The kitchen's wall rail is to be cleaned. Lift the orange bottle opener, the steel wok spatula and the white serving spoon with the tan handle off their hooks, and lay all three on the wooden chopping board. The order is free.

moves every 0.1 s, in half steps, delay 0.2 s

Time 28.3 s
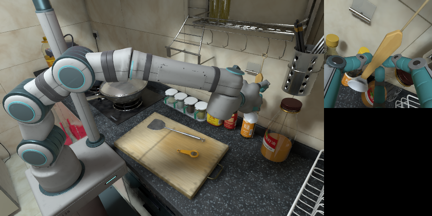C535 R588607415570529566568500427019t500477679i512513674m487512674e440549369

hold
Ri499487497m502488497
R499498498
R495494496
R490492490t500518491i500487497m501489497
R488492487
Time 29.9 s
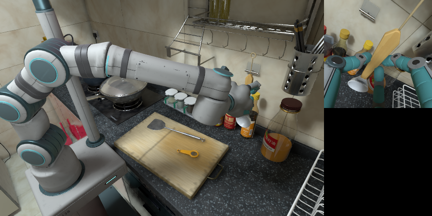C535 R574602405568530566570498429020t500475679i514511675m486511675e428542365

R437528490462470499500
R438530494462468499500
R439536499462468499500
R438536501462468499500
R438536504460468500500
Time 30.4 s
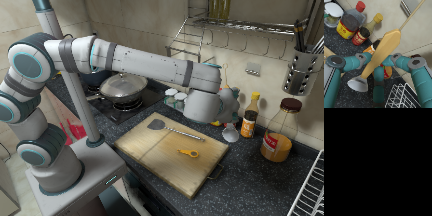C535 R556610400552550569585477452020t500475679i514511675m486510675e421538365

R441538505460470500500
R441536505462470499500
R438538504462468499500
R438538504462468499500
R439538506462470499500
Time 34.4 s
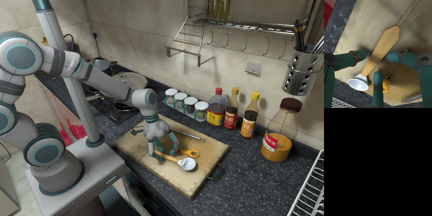C535 R489673402521596480554506584048t500463679i527516676m470518678e400538377

Ri515507506
Ri515507506
R496502498i516508506
R496488498
R496470498i515508505
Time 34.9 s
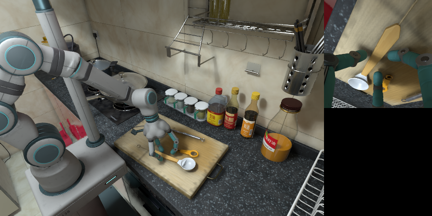C535 R489673402521596480554505584050t500464679i529516677m469518679e400538377

R496448495
R493426490t500489500i504503498m490506500
R485410484t500486500i500502497m488507500
R480408477i499501497
R477416472i498500498
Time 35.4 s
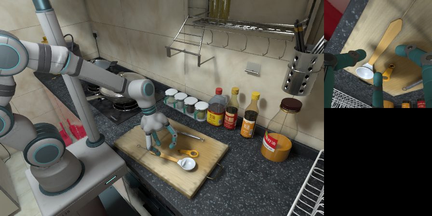C535 R488659400521596480554505584069t500459679i545525682m465520679e394535372

R477430472e451502462
R480444477
R485464484
R492484493
R499496498
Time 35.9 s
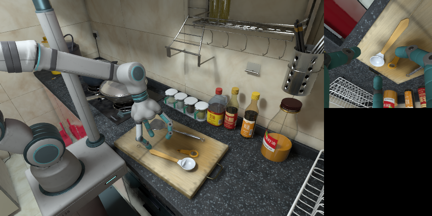C535 R482640393521596480554505584079t500450679i543525679m457525679e379534361

hold
hold
hold
hold
hold
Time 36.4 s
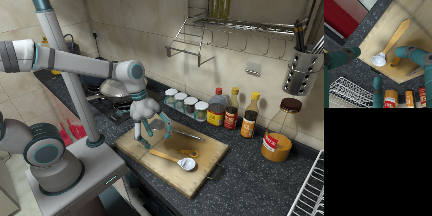C535 R481639393521596480555506584079t500450679i543525679m457525679e378534360

hold
hold
hold
hold
hold
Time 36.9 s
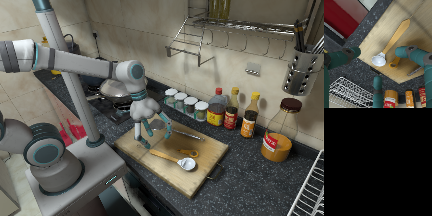C535 R481639393521596480555506584079t500450679i543525679m457525679e378534360

done
